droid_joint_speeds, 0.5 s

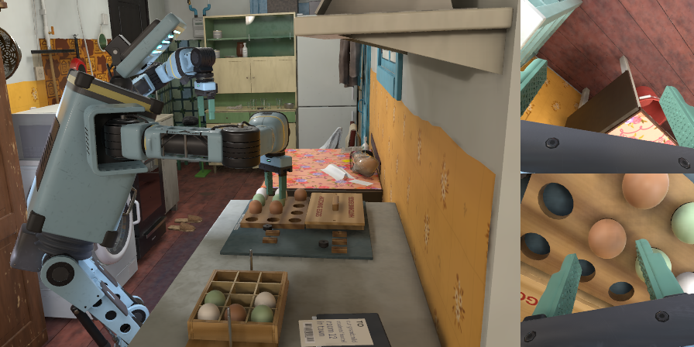R joints 112 50 -89 104 88 -90 42, 501 -257 90, 0 -1 -100, -21 98 -1, 54. L joints 139 40 -86 107 114 -102 71, 430 169 295, 0 0 -100, 0 100 0, 110. Torso joints 426. Base. Camera -148 -1580 540, 40 88 -25, 91 -42 -3

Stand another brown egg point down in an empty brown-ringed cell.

[-0.02, 0.00, -0.01, 0.00, -0.02, 0.02, 0.00, 0.51, 0.00, 0.00, 0.00, 0.00, 0.00, 0.00, 0.00, 0.00, 0.000, 0.000, 0.000, 0.000]
